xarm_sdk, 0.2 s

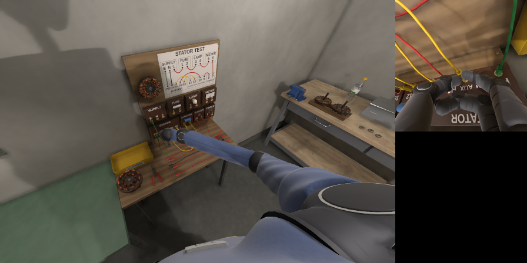R 917 -77 135, 71 -6 -70, 20 97 11, 0, tips 0 -11 173, 15 9 173, -15 -25 120. Base. Head -20 45. Camera 134 -33 931, 66 -23 -72, -34 -94 0
arm.set_servo_cartesian([916.6, -76.5, 135.0, 171.0, 44.7, 162.2])
arm.set_gripper_position(0)
arm.move_thumb(0.0, -10.5, 173.3)
arm.move_index(15.2, 9.0, 173.0)
arm.move_middle(-15.2, -25.1, 119.6)
base.move(0.0, 0.0, 0.0)
head.move(-19.6, 45.4)

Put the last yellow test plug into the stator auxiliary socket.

arm.set_servo_cartesian([923.2, -76.5, 135.6, 171.0, 44.7, 162.2])
arm.move_thumb(0.0, 6.7, 163.1)
arm.move_index(15.2, -10.2, 163.0)
arm.move_middle(-15.2, -25.3, 120.0)
